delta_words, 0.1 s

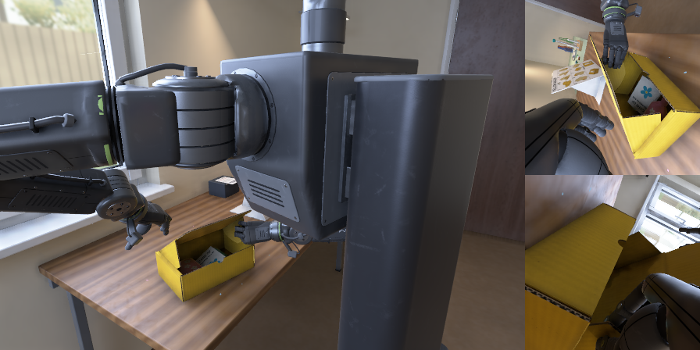R -74 449 842, -60 28 75, -80 -8 -60, 0, tips 12 29 104, 18 39 105, 3 41 105, -11 43 102, -23 42 92. L -271 342 633, -40 85 33, -63 0 -78, 79, tips 13 7 104, 18 -85 105, 4 -85 105, -11 -86 102, -23 -84 88. Base. Camera 552, 0 29 96, 100 1 0

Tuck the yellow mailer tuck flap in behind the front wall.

R right 0 tipaway 0t502515495i499494497m500498499r500500500l500499499 L right 26 up 12 away 28 tipnear 6 ccw 1 tipright 8t500501500i500501500m500500500r500500500l500499500 B500500500
